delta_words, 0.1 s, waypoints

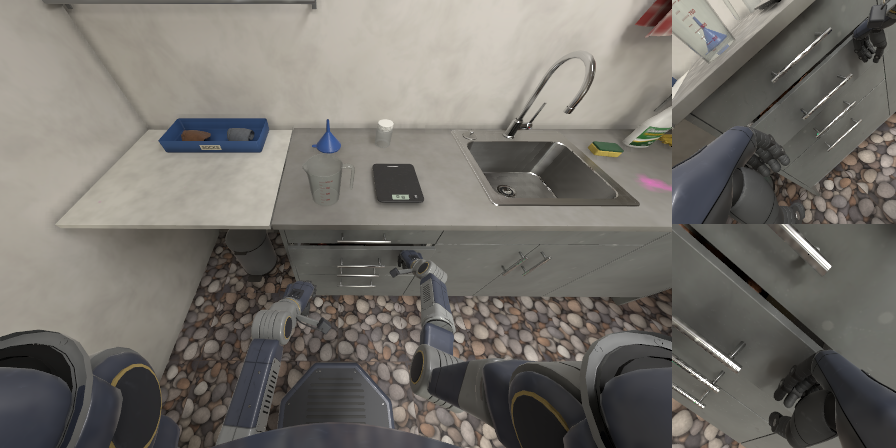R 271 837 426, 0 100 6, -5 -6 100, 12, tips 15 33 124, 21 60 125, 4 60 126, -13 61 122, -28 63 109. L -84 703 235, 6 100 3, -19 4 -98, 46, tips 15 -16 124, 21 -77 125, 4 -77 125, -13 -78 122, -27 -80 109. Base. Head 0 52. Camera 884, 0 79 62, 100 0 0

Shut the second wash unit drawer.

R up 1 away 4 tipaway 0 open 2t500500500i500499500m501503500l500500500 L up 1 near 1 tipaway 0 open 1t500500500i500499500m500500500r500500500l500501500 B500500500 E502500
